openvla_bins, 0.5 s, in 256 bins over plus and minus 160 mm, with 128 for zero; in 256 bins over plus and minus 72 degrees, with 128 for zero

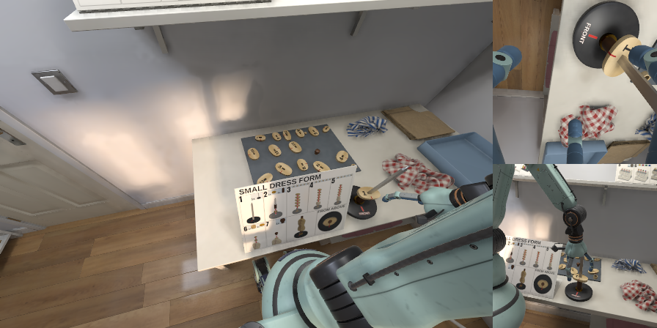R 518 150 525, 4 41 91, 7 -91 41, 113, tips 0 -64 147, 56 33 147, -55 32 147. Base. Camera 725, 0 -57 -82

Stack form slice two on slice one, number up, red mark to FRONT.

107 43 156 122 137 144 204 128 128 128 128 128 128 128 128 128 128 128 128
